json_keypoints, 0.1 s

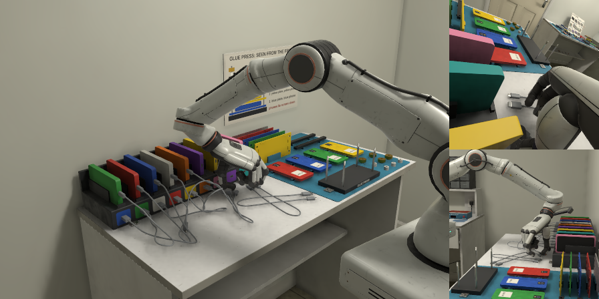R 691 51 11, 7 -14 -99, -50 -86 9, 27, tips 23 33 157, 23 100 158, 9 62 105, -14 57 94, -31 56 84. Base. Camera -288 748 572, 79 -51 -34, -55 -84 -2
{"arm": {"points": [681.6, 67.8, 130.0, 702.3, 71.0, 9.5, 678.9, 30.7, 13.5], "thumb": [23.2, 32.9, 156.8], "index": [23.3, 99.8, 157.9], "middle": [8.8, 62.0, 105.2], "ring": [-13.9, 56.6, 93.5], "little": [-30.5, 55.7, 84.4]}, "base": [0.0, 0.0, 0.000]}

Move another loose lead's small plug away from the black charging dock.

{"arm": {"points": [677.4, 70.7, 125.4, 694.9, 67.9, 5.4, 676.0, 38.5, 8.5], "thumb": [23.7, 40.3, 154.6], "index": [24.4, 92.1, 156.5], "middle": [8.7, 62.0, 105.3], "ring": [-13.9, 56.3, 93.4], "little": [-30.4, 56.0, 84.4]}, "base": [0.1, 0.0, 0.000]}
